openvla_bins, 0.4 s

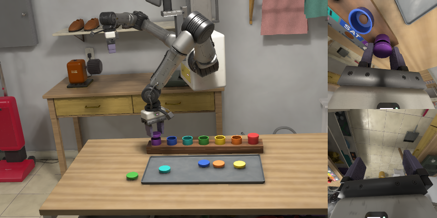R -296 -339 2363, 8 94 33, -18 -31 93, 94. L -37 97 1779, 8 94 33, -83 25 -50, 43. Base. Camera 763, -8 -94 -33

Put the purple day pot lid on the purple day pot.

128 128 128 128 128 128 255 129 136 131 128 128 128 157 128 128 128
